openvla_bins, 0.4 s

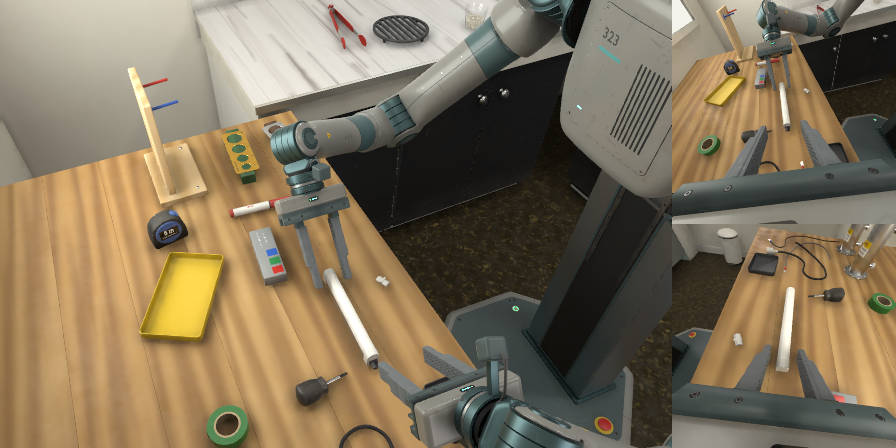R -7 100 1008, 27 96 8, -92 28 -26, 47. L 102 197 755, -34 -9 94, 92 -23 31, 60. Camera 1662, 0 -69 -72

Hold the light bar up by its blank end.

128 129 128 127 128 128 94 128 128 128 128 128 128 120
